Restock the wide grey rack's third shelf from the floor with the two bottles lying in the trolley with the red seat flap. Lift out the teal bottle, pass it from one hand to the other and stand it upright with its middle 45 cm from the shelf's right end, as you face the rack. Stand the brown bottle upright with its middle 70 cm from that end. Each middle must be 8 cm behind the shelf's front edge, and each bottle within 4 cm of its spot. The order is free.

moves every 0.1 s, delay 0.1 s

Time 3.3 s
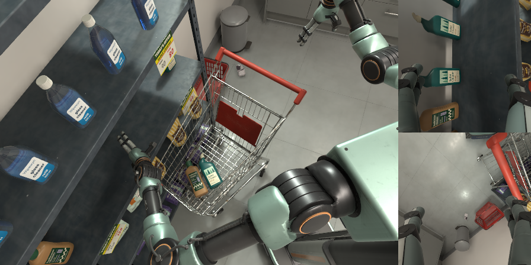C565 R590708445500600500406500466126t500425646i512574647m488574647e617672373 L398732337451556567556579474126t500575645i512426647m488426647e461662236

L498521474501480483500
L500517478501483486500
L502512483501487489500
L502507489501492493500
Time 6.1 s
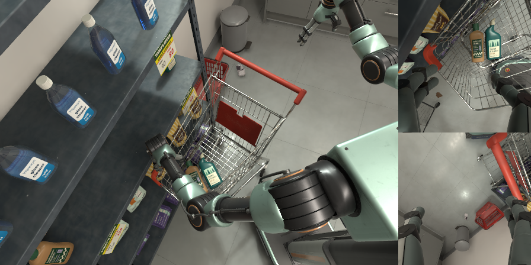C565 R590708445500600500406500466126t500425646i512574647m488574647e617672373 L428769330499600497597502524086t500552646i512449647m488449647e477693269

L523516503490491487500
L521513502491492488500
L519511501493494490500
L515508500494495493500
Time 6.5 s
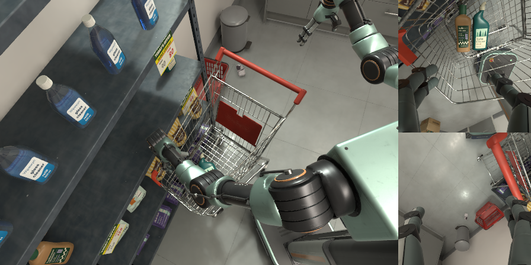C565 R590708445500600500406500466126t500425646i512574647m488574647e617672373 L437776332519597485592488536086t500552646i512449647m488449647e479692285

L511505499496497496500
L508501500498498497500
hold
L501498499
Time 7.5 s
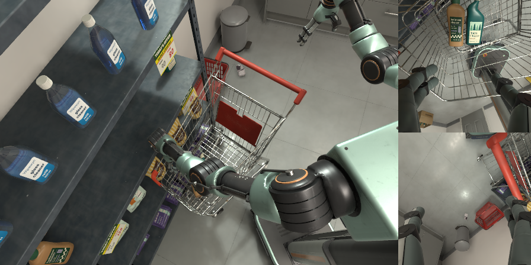C565 R590708445500600500406500466126t500425646i512574647m488574647e617672373 L441779332526595481590484541086t500552646i512449647m488449647e479689294

L502497497
hold
L502498499
hold
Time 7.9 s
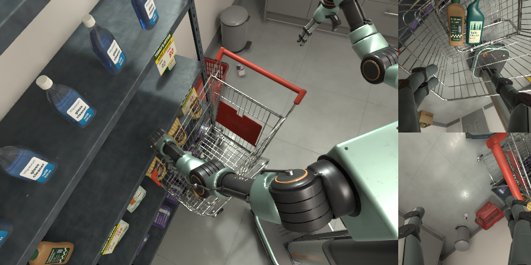C565 R590708445500600500406500466126t500425646i512574647m488574647e617672373 L441778332526595481590484541086t500552646i512449647m488449647e479690292

R501500499 L502500500
R501503499e500502501 L502502499e500503503
R502508499e500507501 L502506499e500508502
R502512498e500512501 L501511498e500513501
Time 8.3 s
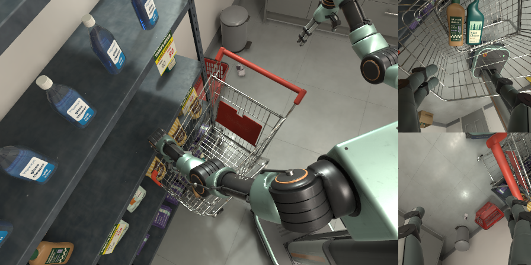C565 R590709445500600500406500466126t500425646i512574647m488574647e617672373 L441779332526595481590484541086t500552646i512449647m488449647e479690293

R501515499e500515501 L501515499e500516503
R501520499e499518501 L501519499e500519503
R501523499e500520501 L501523499e500519505
R502527499e500523500 L501526499e500518509
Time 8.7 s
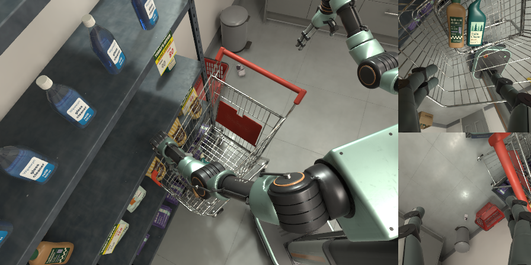C565 R590715445500600500406500466126t500425646i512574647m488574647e617679373 L441785332526595481590484541086t500552646i512449647m488449647e479697293

R502525499e500521500 L501524500e500518507
R502525499e500521501 L502523499e500520505
R501522499e500521501 L502521499e500521503
R501521498e500521501 L502521499e500522502
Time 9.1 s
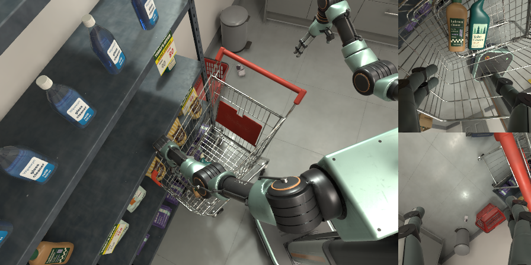C565 R590726445500600500406500466126t500425646i512574647m488574647e617689373 L441796332526595481590484541086t500552646i512449647m488449647e479705295

R501520498e499520501 L501520499e500521502
R501522499e500520501 L501521498e500521503
R501523499e500520501 L501521499e500520503
R501521499e500520501 L501520499e500521502
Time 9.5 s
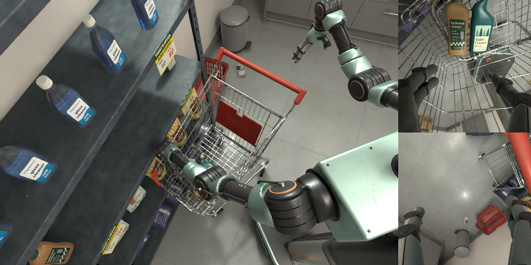C565 R590736445500600500406500466126t500425646i512574647m488574647e617699372 L441806332526595481590484541086t500552646i512449647m488449647e479715295

R501521499e500520501 L501520499e500521503
R501520499e500520501 L501520499e500521502
R501522499e500521501 L502521499e500521503
R501523499e500521501 L502522499e500521503
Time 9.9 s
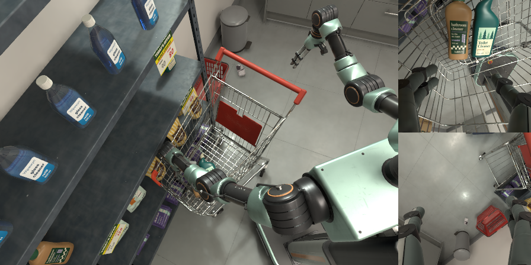C565 R590745445500600500406500466126t500425646i512574647m488574647e617708373 L441815332526595481590484541086t500552646i512449647m488449647e479724295

R502522499e500520501 L502521499e500521502
R502522498e500521501 L501521499e500521503
R501521499e500521501 L501521499e500521503
R501522499e500521501 L501521499e500521503
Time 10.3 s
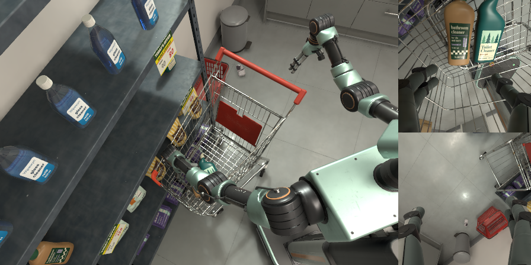C565 R590755445500600500406500466126t500425646i512574647m488574647e617717373 L441825332526595481590484541086t500552646i512449647m488449647e479733295

R501522499e500521501 L501520499e500522502
R501521499e500520501 L501520499e500522501
R501521499e500520501 L501521499e500521502
R501522499e500521501 L502521499e500521503
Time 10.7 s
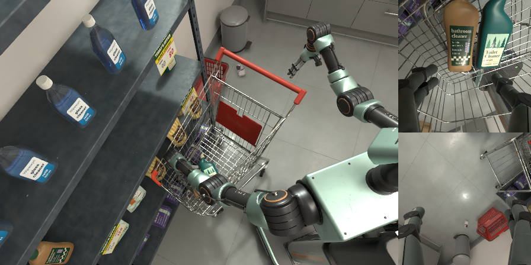C565 R590764445500600500406500466126t500425646i512574647m488574647e617727373 L441834332526595481590484541086t500552646i512449647m488449647e479743295

R501522499e500521501 L502521499e500521503
R501521499e500520501 L501520499e500521502
R501520499e500520501 L501520499e500521502
R501520499e500520501 L501520499e500522501
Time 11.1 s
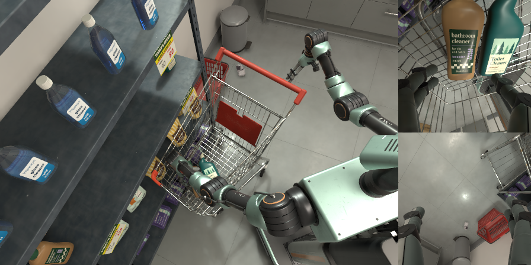C565 R590773445500600500406500466126t500425646i512574647m488574647e617736373 L441843332526595481590484541086t500552646i512449647m488449647e479752295

R501519499e500520501 L501519499e500523499
R501516499e500519502 L501515499e500525496
R501512499e500515502 L501511499e500519497
R501508499e500508501 L501507499e500511500
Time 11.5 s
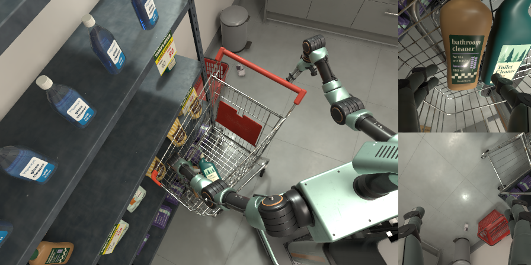C565 R590781445500600500406500466126t500425646i512574647m488574647e617745373 L441851332526595481590484541086t500552646i512449647m488449647e479762293

hold
L502500499
hold
hold
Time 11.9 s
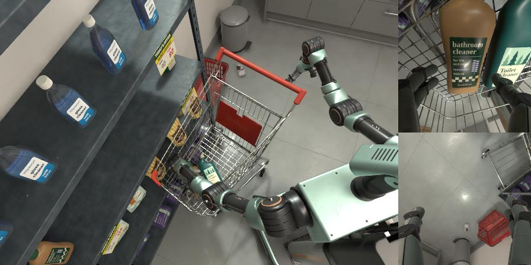C565 R590783445500600500406500466126t500425646i512574647m488574647e617747373 L441853332526595481590484541086t500552646i512449647m488449647e479765293

hold
L502502500
L502505500
L503510501500501500500
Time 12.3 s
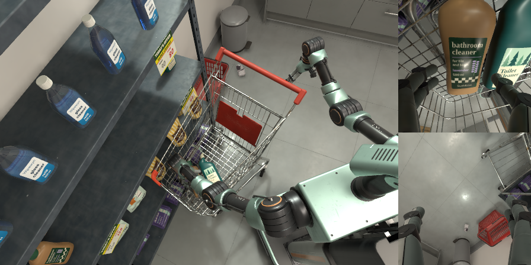C565 R590783445500600500406500466126t500425646i512574647m488574647e617747373 L441854332526595481590484541086t500552646i512449647m488449647e479765293

L503513500
L503514501501501502500
L502514499502500503500
L502513498503500503500
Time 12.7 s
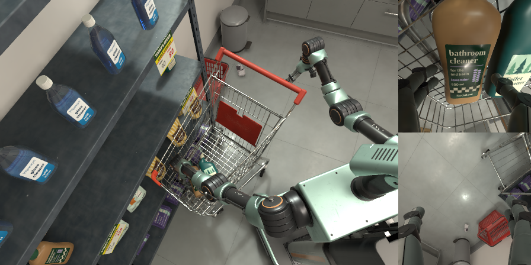C565 R590784445500600500406500466126t500425646i512574647m488574647e617747373 L442860332525595481590484540086t500552646i512449647m488449647e479760301

L502511498503500503500e501496507
L504512499501500503500t500500499e502497508
L505513499500500503500e503498508
hold
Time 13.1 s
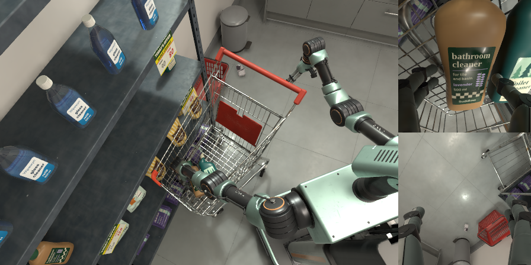C565 R591783444500600500406500466126t500425646i512574647m488574647e617747373 L441862332523596486591484539085t500552645i512449647m488449647e478758303

hold
Lt500502501
hold
hold
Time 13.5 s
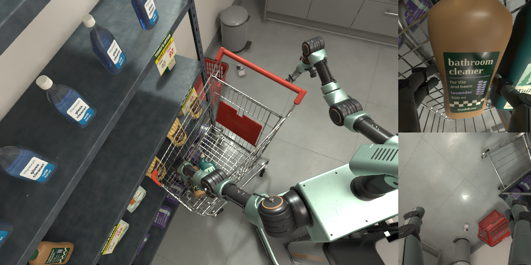C565 R590783445500600500406500466126t500425646i512574647m488574647e617748373 L442865332521597485591486539084t500551645i512449647m488449647e479758304

hold
Lt500493500i500508500m500508500
L502498499t500489500i500511500m500511500
Li500511500m500511500
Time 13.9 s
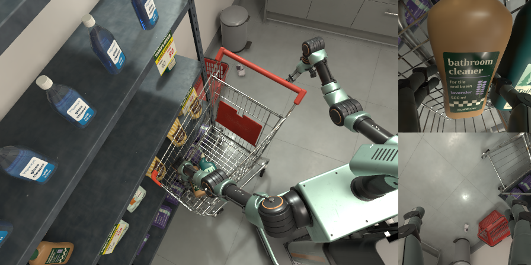C565 R590784445500600500406500466126t500425646i512574647m488574647e617748373 L442865332521597485591486539079t500548646i512453647m488453647e479758304

Lt500501500i500499500m500499500
Lt500492499i500506499m500504499
Lt500481498i500514499m500511499
Lt500475496i500517498m500516498
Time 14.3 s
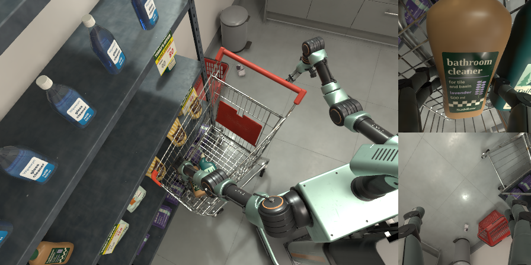C565 R590784445500600500406500466126t500425646i512574647m488574647e617747373 L442865332521597485591487539074t500547646i512455647m488457647e479758304

Lt500477497
Lt500474495i500522497m500521497
hold
hold
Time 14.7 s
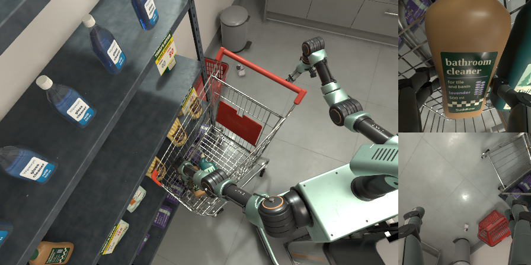C565 R590784445500600500406500466126t500425646i512574647m488574647e617747373 L442866332521597484591487539071t500545645i512456647m488458647e479758304

L499496498e502507491
L498493498500499500500e503514482
L497487496e503518473
L497480495e501517471
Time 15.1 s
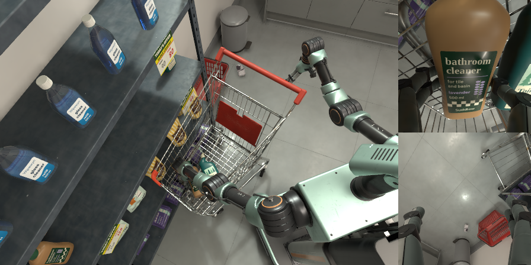C565 R590784445500600500406500466126t500425646i512574647m488574647e617748373 L441865332521597484591487540071t500544645i512456647m488457647e480761301

L497474494500499501500e500514468
L498467494500499502500
L500462493500499503500
L503459492500498504500
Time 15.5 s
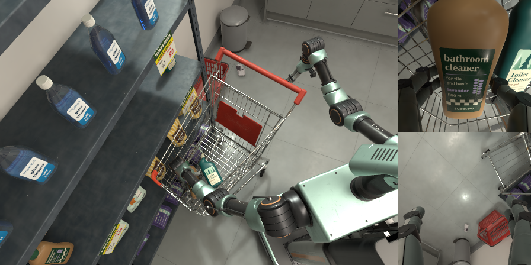C565 R590783445500600500406500466126t500425646i512574647m488574647e617748373 L440854329519597484591489541070t500544645i512456647m488458646e480768287

L506457491500497505500
L508453490500496507500
L508451488500495510500
L507450487501494512500
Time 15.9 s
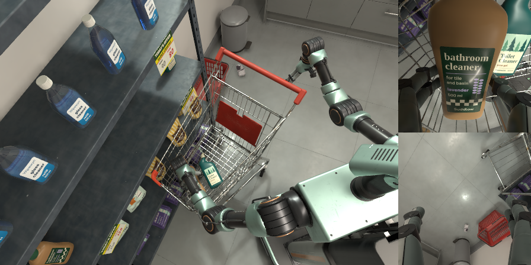C565 R590784445500600500406500466126t500425646i512574647m488574647e617747373 L442838325511598484589497545070t500544645i512456647m488458646e478770270

L504450488502493513500
L501451490504492514500
L497453494505491514500
L495455496506491514500
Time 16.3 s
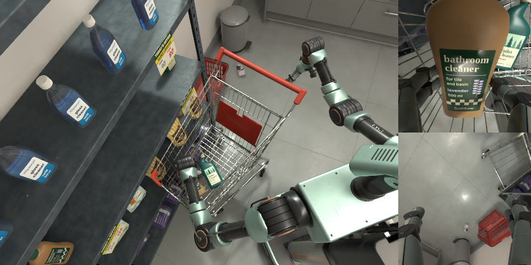C565 R590784445500600500406500466126t500425646i512574647m488574647e617747373 L442819321493599488583513554070t500544645i512456647m488458647e472763254

L494456498507491515500
L494456499507491515500
L495458500507491514500
L493457501506490515500
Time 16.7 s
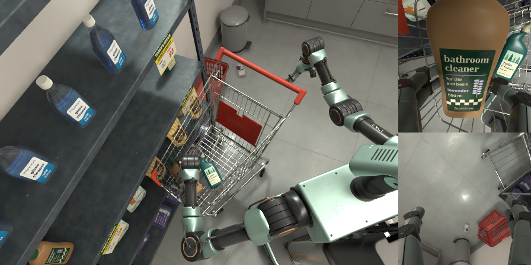C565 R590784445500600500406500466126t500425646i512574647m488574647e617747373 L439802321474596494571523566070t500544645i512456647m488458647e463748245

L491459500505490515500
L489460500505490515500
L486460499505490516500
L482460500506490516500
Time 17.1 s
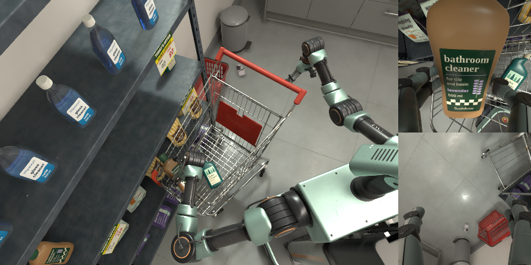C565 R590784445500600500406500466126t500425646i512574647m488574647e617747373 L434786321454589496555532577070t500544645i512456647m488458647e457735244

L479460500506490515500
L476460500506490515500
L473461501507490515500
L470460501507489515500
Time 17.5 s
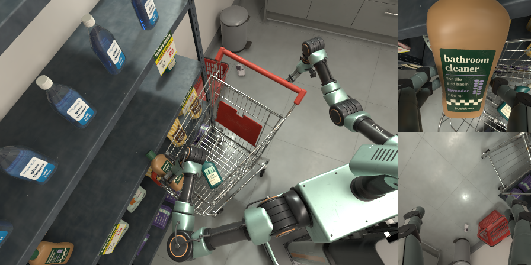C565 R590784445500600500406500466126t500425646i512574647m488574647e617747373 L424770322437577495536535587070t500544645i512456647m488458647e454728245

L470460500507490514500
L470460499507490515500
R502499499 L469460498507491516500
L469462497508490515500
